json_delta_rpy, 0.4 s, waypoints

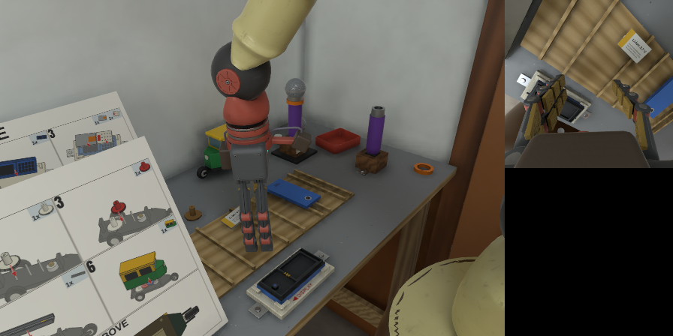R 403 137 67, 1 -9 -100, 78 -63 6, 79. Camera -45 452 492, 72 -49 -49, -58 -82 -3

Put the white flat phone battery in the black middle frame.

{"arm": {"position": {"x": 81.6, "y": -2.2, "z": -2.5}, "rotation": {"roll": -4.7, "pitch": 5.3, "yaw": 37.3}, "grip": 0.33}}
